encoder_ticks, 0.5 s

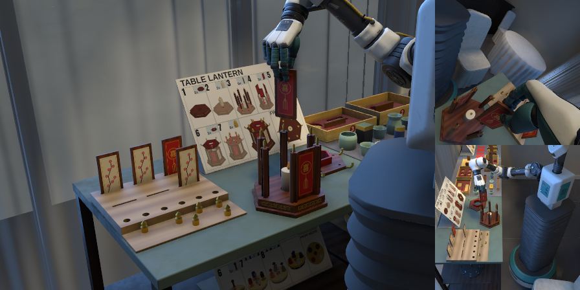R joints 35 55 104 102 -108 -45, 419 -344 320, 0 6 -100, 17 98 6, 2, tips 15 38 124, 24 55 126, 6 55 126, -10 41 61, -22 41 55. Torso joints 442. Base. Camera -24 815 611, 46 -82 -36, -88 -47 -5
2449,2670,3228,3213,816,1538,2,15,38,124,24,55,126,6,55,126,-10,41,61,-22,41,55,442,0,0,2048

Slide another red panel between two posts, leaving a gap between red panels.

2402,2715,3214,3280,795,1412,0,16,43,123,24,53,125,6,53,125,-10,41,61,-21,40,55,442,0,0,2048
